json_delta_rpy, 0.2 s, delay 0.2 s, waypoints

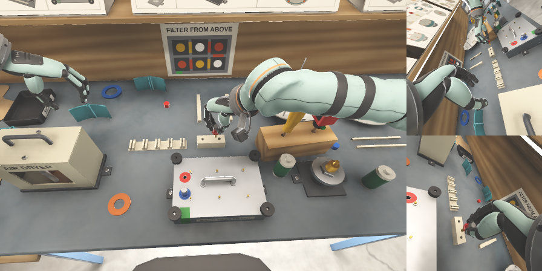R 451 -53 956, 0 0 -100, 71 70 0, 8, tips 12 29 104, 20 49 106, 5 51 105. L 461 259 1051, 0 0 -100, -45 89 0, 40, tips 13 -13 104, 20 -65 105, 5 -66 106. Base. Head -3 46. Camera 144 -3 1347, 59 -3 -81, -5 -100 1

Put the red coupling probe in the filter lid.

{"right": {"position": {"x": -38.5, "y": 31.9, "z": 10.0}, "rotation": {"roll": 0.1, "pitch": -0.1, "yaw": 16.1}, "grip": 0.00, "thumb": {"thumb_x": 2.1, "thumb_y": 12.0, "thumb_z": -4.5}, "index": {"index_x": -1.5, "index_y": -6.9, "index_z": -2.6}, "middle": {"middle_x": -0.1, "middle_y": -5.4, "middle_z": -2.4}}, "left": {"position": {"x": -0.2, "y": 0.4, "z": 0.1}, "grip": 0.49, "thumb": {"thumb_x": 0.1, "thumb_y": -0.2, "thumb_z": 0.0}, "index": {"index_x": -0.1, "index_y": -0.1, "index_z": -0.1}, "middle": {"middle_x": 0.0, "middle_y": -0.5, "middle_z": -0.8}}, "base": {"forward": -0.1, "left": -0.1, "turn_left": 0.0}}
